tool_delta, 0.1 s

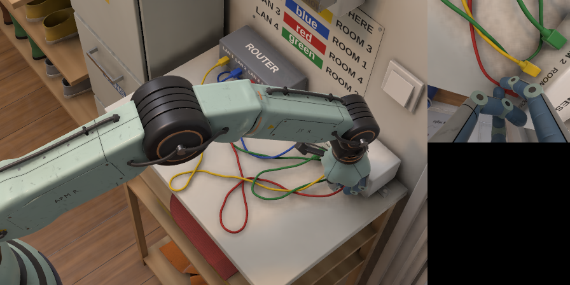R 265 1108 671, 10 99 8, 79 -13 61, 17, tips 0 28 103, 9 5 148, -9 5 148. Base. Camera 1149, 0 82 58, 100 0 0

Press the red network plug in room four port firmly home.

R500500500500500500483t500500498i488494494m511494494 B500500500
